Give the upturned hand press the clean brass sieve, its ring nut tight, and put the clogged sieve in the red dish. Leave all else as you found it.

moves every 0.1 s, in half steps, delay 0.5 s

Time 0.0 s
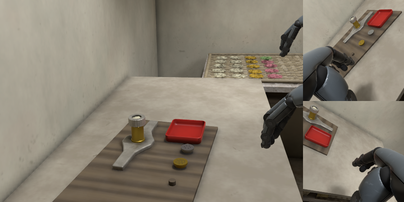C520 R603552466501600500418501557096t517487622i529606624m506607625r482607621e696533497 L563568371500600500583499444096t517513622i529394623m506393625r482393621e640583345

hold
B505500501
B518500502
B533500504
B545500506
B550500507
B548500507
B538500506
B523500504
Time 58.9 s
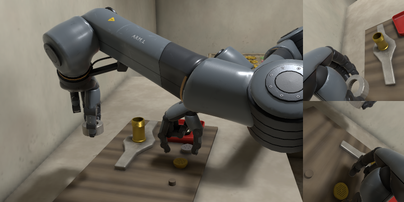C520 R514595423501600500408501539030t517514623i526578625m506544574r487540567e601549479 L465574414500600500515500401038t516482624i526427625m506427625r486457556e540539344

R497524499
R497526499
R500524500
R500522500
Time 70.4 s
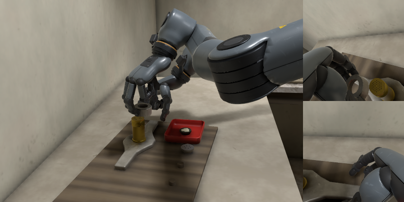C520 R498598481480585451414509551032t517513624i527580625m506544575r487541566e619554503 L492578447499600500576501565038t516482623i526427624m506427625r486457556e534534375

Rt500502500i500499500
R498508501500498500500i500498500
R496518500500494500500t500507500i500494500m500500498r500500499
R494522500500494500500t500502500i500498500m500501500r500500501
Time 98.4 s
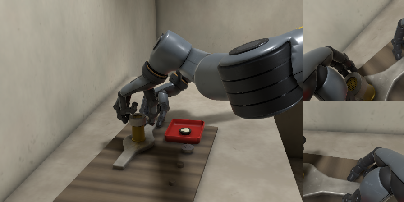C520 R497604481482585450412509547014t518524624i525564624m506545563r486543556e618554501 L488588454501600501597499477056t517489624i527418625m506417625r487459567e535537361

L500500500498480501500t500496500i500505500m500505500
L499500498498494501500t500496500i500499500m500505500
L501500497498502501500t500496500i500499500m500500499
L502502499500518500500t500500499i500501500m500501500
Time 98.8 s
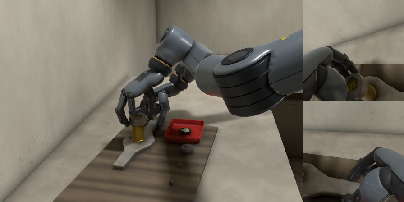C520 R497604481482585450412509547014t518524624i525564624m506545563r486543556e618554501 L488588454500600501585499553049t517486624i526421625m506420625r487459567e538541382

L500502500499536498500t500494499i500505500m500504499r500500499
L498502501499568498500t500489498i499508499m500508499r500500497e483490432
L500502500500594500500t501485498i499509499m500508498
L501502497499602498500r500500497
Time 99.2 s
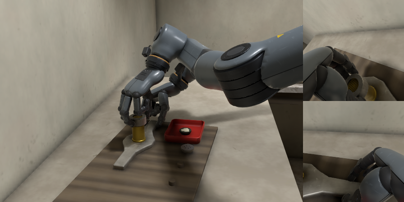C520 R497604481482585450412509547014t517524624i525564624m506545563r486543556e618554501 L488588453500600500574500567042t517483624i526423625m506425625r487459567e539541385

L502502499499606498500t501485497i499508499m500508498r500500497e490474405
L500502500501606497500t500485497
L502502499501606497500r500500497
L502502499501604497500r500500497e498462449
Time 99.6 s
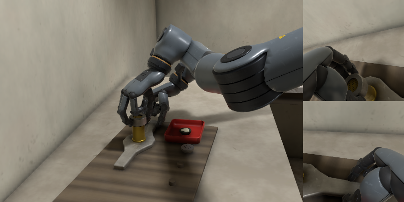C520 R497604481482585450412509547014t517524624i525564624m506545563r486543556e618554501 L488588454500600500594500533039t517481623i526425625m506426624r487459565e536539371

L500504500501602497500e490444474
L500504500501592497500r500499497
L500502500501582497500
L498502501499578498500
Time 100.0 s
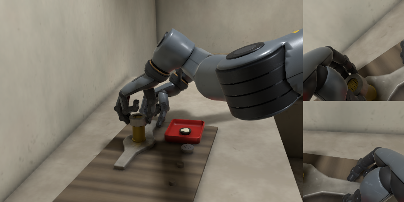C520 R497604481482585450412509547014t517524624i525564624m506545563r486543556e618554501 L488588453500600499589500454038t517480623i526425625m506426624r487459561e535533353

L498502501499580498500r500499499
L499500503499582498500
L499500503499590498500
L499498503499596498500
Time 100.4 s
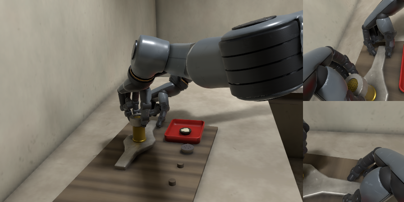C520 R497604481482585450412509547014t517524624i525564624m506545563r486543556e618554501 L488588453499600500535500406038t517481623i526425625m506426624r487459558e533523351

L501498502499568498500
L503498503499528498500
hold
hold
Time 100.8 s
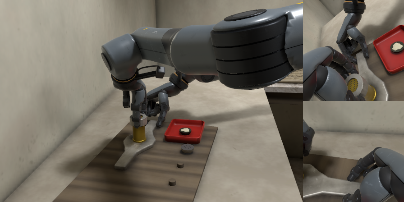C520 R497604481482585450412509547014t517524624i525564624m506545563r486543556e618554501 L487588453499600500474500403038t517481623i526426625m506426624r486458557e531525364

Lt501486498i500506499m500506499
Lt500494499i500503499m500503499
L499498503500498500500t500501500i500499500m500499500
L501500502500494500500t500501500
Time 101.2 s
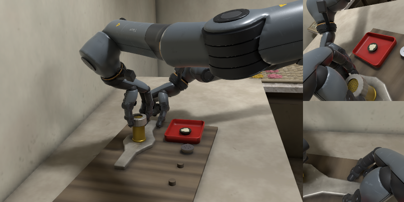C520 R497604481482585450412509547014t517524624i525564624m506545563r486543556e618554501 L488588453500600501439500421038t517481623i526426625m506427624r486458557e532526375

L500500500500482500500t500501500i500498500m500498500
L500502500500466500500t500501500i500497500m500497500e496496455
L499504498498438501500t500503500i501495500m500495500r500500501
L499504498498412501500t500506500i501493500m500493500r500501505
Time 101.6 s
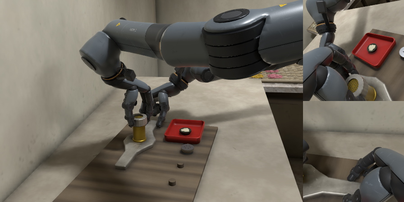C520 R497604481482585450412509547014t517524624i525564624m506545563r486543556e618554501 L488588453500600500439500421039t517482624i526426625m506427624r486458557e532526375

L501504497500412500500t500505500m500494500
L501502497503418501500t500503500r500501505
L500502500501422502500r500501505
L501502502501424502500r500501505e509514473
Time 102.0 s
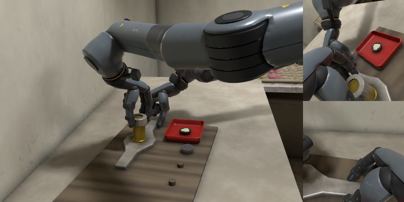C520 R497604481482585450412509547014t517524624i525564624m506545563r486543556e618554501 L487588454500600500457499410045t517485624i526423625m506424625r486458557e531525365

L501500502503424501500
L501500502503416501500
L498500501499404503500t500499500
L496500501499398503500
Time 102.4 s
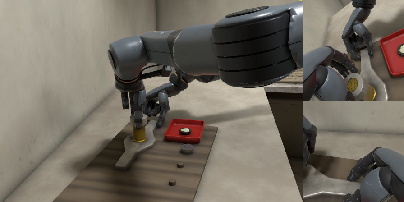C520 R497604481482585450412509547014t517524624i525564624m506545563r486543556e618554501 L488588453500600499521499402056t517490624i527417625m506417624r487459562e532522352

L499500503500394504500e500534564
L498500501499396503500
Rt504525493 L497498499499396503500
L498500501498396501500e512520600
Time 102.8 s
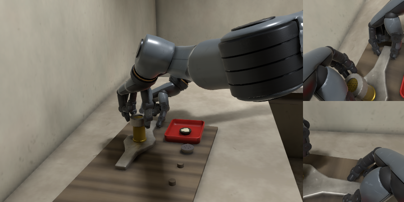C520 R497604481482585450412509547014t517524624i525564624m506545563r486543556e618554501 L488588453501600500573499432056t517490624i527417625m506417624r487460566e534529352

L498498501496398501500
L500498500496422501500
L504500499498462501500
L501500497
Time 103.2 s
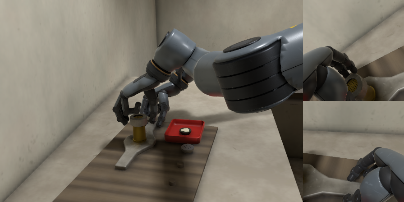C520 R497604481482585450412509547014t517524624i525564624m506545563r486543556e618554501 L488588454501600501600499505056t517489624i527417625m506417624r487460566e535537368

L499500498497498499500
hold
hold
L499500503
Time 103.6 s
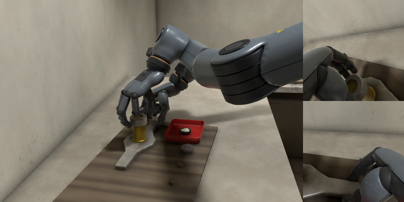C520 R497604481482585450412509547014t517524624i525564624m506545563r486543556e618554501 L488588454500600501577499564056t517489624i527417625m506417624r487460566e538539384

L500500504t500497500i500503500m500503500
Lt500495500i500505500m500505500
Lm500505500
Lt500496500i500505500m500505500
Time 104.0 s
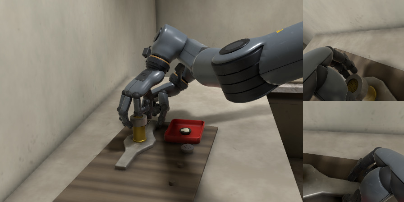C520 R497604481482585450412509547014t517524624i525564624m506545563r486543556e618554501 L488588454500600500575500566056t517489624i527417625m506417624r487460566e538539385

Lt500496500i500505500m500505500
Lt500496500i500505500m500501500
Lt500496500i500505500m500499500
Lt500496500i500499500
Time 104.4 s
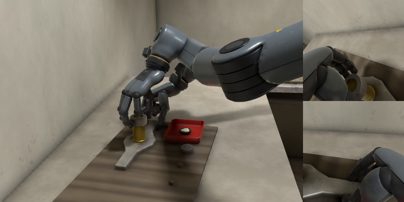C520 R497604481482585450412509547014t517524624i525564624m506545563r486543556e618554501 L488588454500600500575500566049t517486624i527420625m506420625r487460566e538538385

Lt500495499i500503499m500504499
Lt501482496i499510498m500511497r500500498
Lt503471491i499518496m500517495r500500497
Lt503469490i499518496m500517495
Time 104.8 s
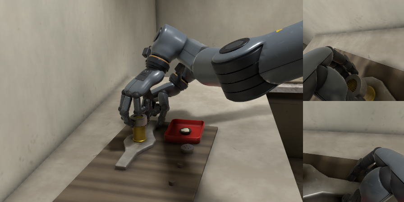C520 R497604481482585450412509547014t517524624i525564624m506545563r486543556e618554501 L488588454500600500575500566042t517481624i526424625m506422625r487460566e538538385

L500500500500502500500t503468490i498519496m500517495r500500497
L500500500500516500500r500500497
L500500500500536500500
L500502500500564500500m500517495r500500497e482490434
L499502498500588500500
L499502498499598498500
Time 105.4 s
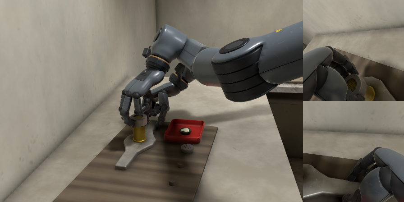C520 R497604481482585450412509547014t517524624i525564624m506545563r486543556e618554501 L488588454500600500576500565037t517479623i526426624m506424624r487460563e538538385

L499504498499598498500r500499498e492476411
L499504498501600497500
L499504498501600497500
L499504498499600498500r500499499e498464449
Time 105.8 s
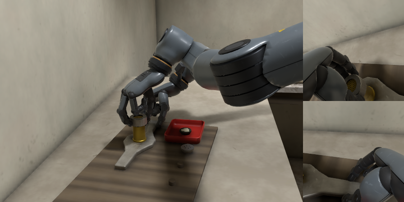C520 R497604481482585450412509547014t517524624i525564624m506545563r486543556e618554501 L488588454500600500597500524037t516479623i526427625m506425624r487460560e535537372

L497504499499598498500e493452470
L497504499501588497500e490450491
L496504500501578497500
L496504501501572497500
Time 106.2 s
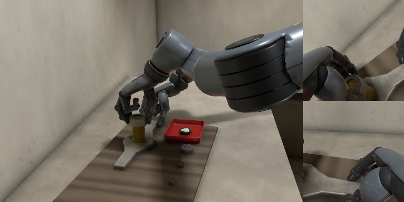C520 R497604481482585450412509547014t517524624i525564624m506545563r486543556e618554501 L488588454500600500587500450037t516480623i526427625m506425624r487459558e534531354

L498502501499560498500
L499502503499542498500
L499502503499522498500
hold
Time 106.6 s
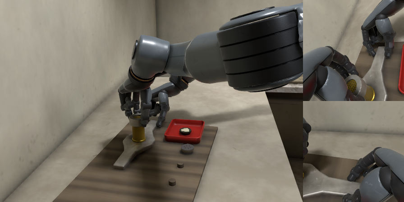C520 R497604481482585450412509547014t517524624i525564624m506545563r486543556e618554501 L488588454499600500536500407037t517480624i526427625m506425624r487458557e532521351

hold
L501502502499520498500
L501502502500542500500
L500502504500550500500
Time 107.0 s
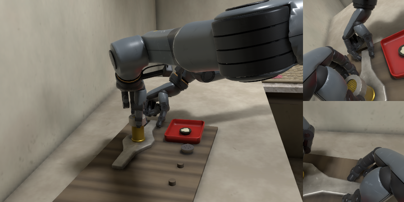C520 R497604481482585450412509547014t518524624i525564624m506545563r486543556e618554501 L488588454499600500504500400037t517480624i526428625m506426624r487458557e531521355

L501500504499548498500
L501500504499530498500
hold
hold
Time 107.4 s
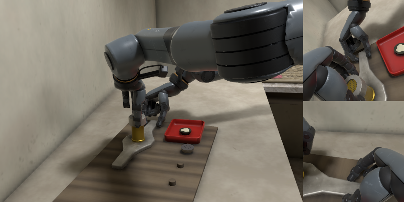C520 R497604481482585450412509548014t518524624i525564624m506545563r486543556e618554501 L488588454499600500488500401037t517480624i526428625m506426624r487458557e531523358

L503500503500518500500
L503500503500536500500
L502500506499542498500
L502500506499540498500t500466489i499516496m500514496r500499499
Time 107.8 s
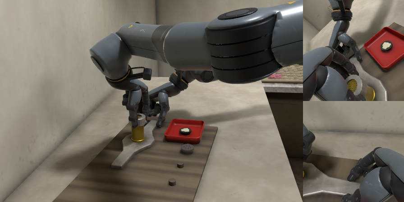C520 R497604481482585450412509548014t518523624i525564624m506545563r486543556e618554501 L487588454500600500467500406037t518480624i526428625m506427624r487458557e531524364

L504500505500526500500
hold
hold
L503500503499520498500t497466489m500513496
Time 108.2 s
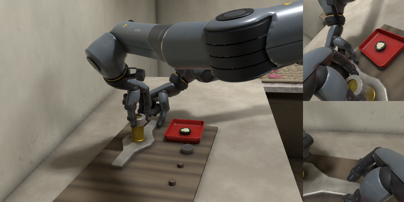C520 R497604481482585450412509548014t518523624i525564624m506545563r486543556e618554501 L487588454500600500448500414036t520480624i526428625m506427624r487458557e531525372

L501498504499536498500
L504498505500528500500
hold
Rt501527492i498476489 L505500502
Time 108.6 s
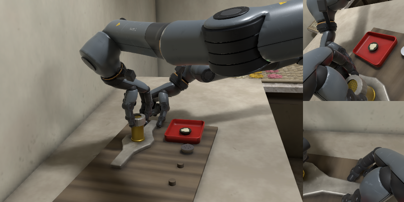C520 R497604482482585450413509548014t518523624i525564624m506545563r486543556e618554501 L487588454499600500440500420036t520480624i526428625m506427624r486457556e531525376

L503500503499504498500t496467489
hold
hold
Lt497475493i499511497m500510497
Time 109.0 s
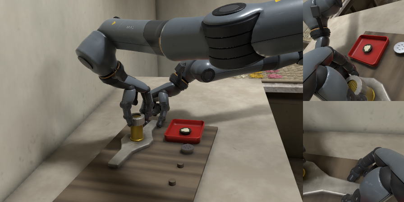C520 R497604482482585450413509548015t518523624i525563624m506545563r486543556e618554501 L487588454499600500428499431036t520480624i526429625m506427624r486457556e533524383

Lt498491498i500504499m500504499
L505500502500502500500t500501500i500499500m500499500
Lt500501500i500498500
Lt500501500i500497500m500497500
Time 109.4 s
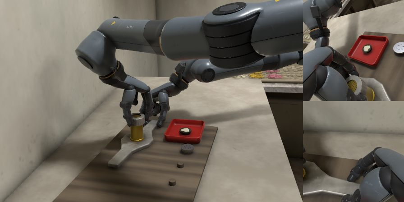C520 R497604482482585450413509548015t518523624i525563624m506545563r486543556e618554501 L487588454500600500428500431036t520481624i526429625m506427624r486457556e533524384

L501500502499500498500i500497500m500497500
Lt499504500i501494500m500494500r500501502
L501500502500496500500t497507499i501490500m500491500r500501505
L500500500500482500500t496507499i501492500m500494500r500501505e492496467
L499500498500464500500t495505499r500501505
L499502498500438500500t498500500r500501505
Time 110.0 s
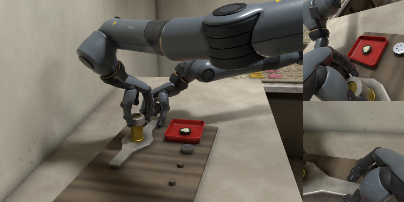C520 R497604482482585450413509548015t518523624i525563624m506545563r486543556e618554501 L488588454500600500427500431042t521485624i526427624m506425624r486457556e533524384

L499504496500414500500r500501504
L500502496500410500500t501497501r500501503e499482400
L501502497501416502500r500501502
L500502500503420501500
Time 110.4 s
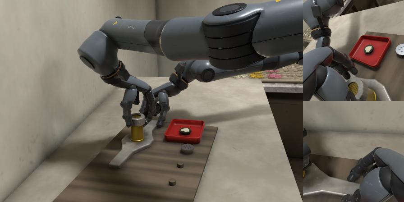C520 R497604482482585450413509548015t518523624i525563624m506545563r486543556e618554501 L488588455500600500435500424057t518491623i527418624m506417624r487458561e531524377

L501502502503424501500e508502459
L501500504503428501500e513540472
L501500502503452501500
L498500501503480501500
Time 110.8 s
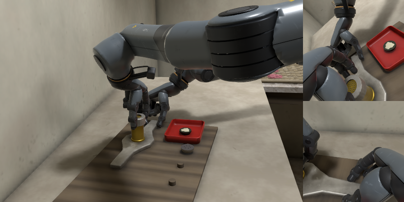C520 R497604481482585450412509547015t517523624i525563624m506545563r486543556e618554501 L487588454500600498490498401057t517490623i527417624m506417624r487460566e531521357

L498500501501496502500
hold
hold
hold
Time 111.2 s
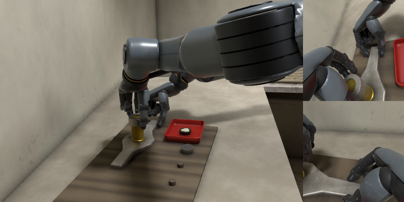C520 R497604481482585450412509547015t517523624i525563624m506545563r486543556e618554501 L488588454501600500543500410056t517489624i527417624m506417624r487460567e533525351

L498500501
hold
L494500500
Lt500499500i500502500m500502500
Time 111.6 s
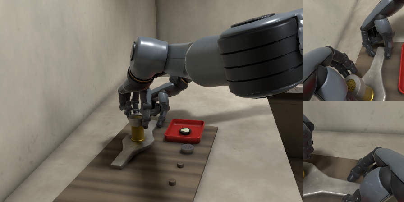C520 R497604481482585450412509547015t517523624i525563624m506545563r486543556e618554501 L488588454500600500547500412056t517489624i527417624m506417624r487460567e533525350

L496500501t500496500i500505500m500505500
hold
Lt500496500i500505500m500505500
Lt500496500i500505500m500505500
Lt500496500i500505500m500505500
Lt500501500i500504500m500505500
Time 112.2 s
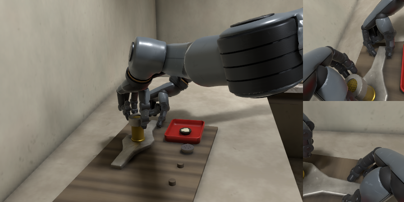C520 R497604481482585450412509547015t517523624i525563624m506545563r486543556e618554501 L487588454500600500547500411054t517489624i527418624m506418624r487460567e533525351

Li500504500m500505500
Lt500496499i500501500m500501500
Lt501481497i500506499m500506498r500499498
Lt502469493i499512498m500511496r500500497
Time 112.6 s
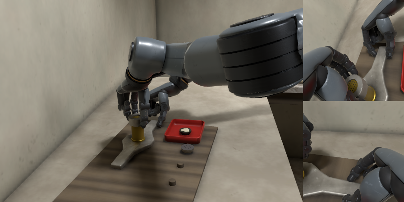C520 R497604481482585450412509547015t517523624i525563624m506545563r486543556e618554501 L487588454500600500547500411044t517485624i526425624m506424624r487460567e533525351

Lt503465490i499515496m500515494
Li499515496r500500497
L498500501500512500500t504465489i499518495m500517494r500500497
L498500501499528498500
L500500500499544498500r500500497
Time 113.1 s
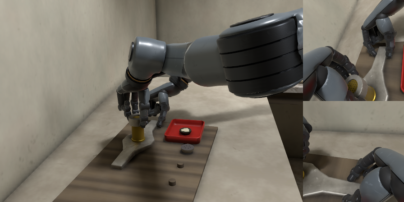C520 R497604481482585450412509547015t517523624i525563624m506545563r486543556e618554501 L487588454500600500547500411038t517483624i526428625m506427624r487459565e533525351

L500500500500556500500
L503500501500542500500t497466490r500499497
hold
L503500501500506500500
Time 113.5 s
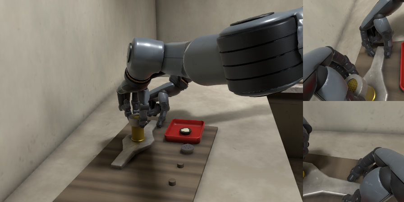C520 R497604481482585450412509547015t517523624i525563624m506545563r486543556e618554501 L487588454500600500537500407037t519481624i526428624m506428624r487460561e533524351

Lt494466489m500514495r500499498
L503502501
Lt493466489r500499499
L504502500500516500500
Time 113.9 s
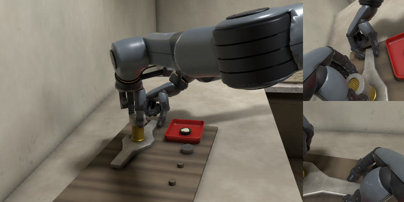C520 R497604481482585450412509547015t517523624i525563624m506545563r486543556e618554501 L486588454500600500512500401036t523481624i526428624m506430624r487459558e532523354

L504500500500532500500
L503502501499528498500t493466489r500499500
L503502503
Rt502528492i498478491
L504502500498506501500
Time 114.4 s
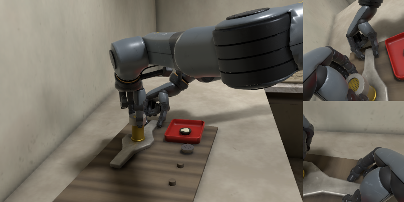C520 R497604481482585450412509548015t517522624i525563624m506545563r486543556e618554501 L487588454500600501511501401036t522481624i526427624m506430624r487458556e532524355

hold
Rt502524493i499481492 Lt495470491i499516496m500512496
Rt500510498i499492497 L503502501500498500500t497487498i500507499m500505499
Rt500499500i500501500 L503502501498490501500t500501500i500499500m500499500
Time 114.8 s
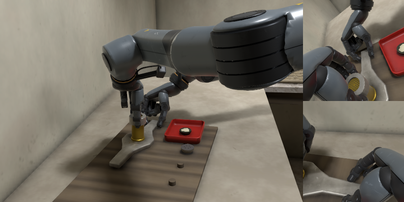C520 R497604481482585450413509548015t517522624i525562623m506545563r486543556e618554501 L486588454500600501498501400036t521482624i526427625m506430624r486457556e532524357

Rt500499500 L504502500497492499500t500501500
Rt500499500i500502500 Lt500501500i500498500m500498500
Rt500498500i500501500 L500500500500502500500t500501500i500497500m500498500
Rt499495500i500504500m500500501r500500501 Lt500503500i500495500m500495500
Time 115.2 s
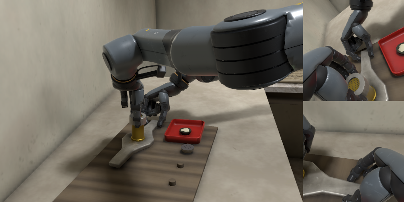C520 R497604481481585450413509548015t517522624i525562623m506545563r486543556e618554501 L486588454500600501498501400037t521482624i526427625m506430624r486457556e532524357

Rt499491500i501512501m500499505r500499505 Lt498508499i501490500m500489500r500502504
Rt499491499i501512501m500500506r500497506 L500498500t497509499i501490500m500488500r500501505
Rt499492499m500500506r500498507 L500484500t497506500i501493500r500501505
R500500500m500500506r500498506 L499466498t498502500r500501506
